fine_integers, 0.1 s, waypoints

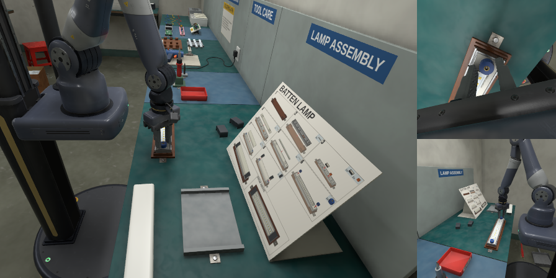R 317 -120 52, 1 0 -100, -75 -66 0, 32. Base. Camera 348 -779 527, 15 81 -57, 99 -12 9
31727,-11997,5171,-28657,12863,-110,3181,0,0,0

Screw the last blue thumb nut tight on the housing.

31682,-11985,5166,-31431,1595,-98,3181,7,-21,-6
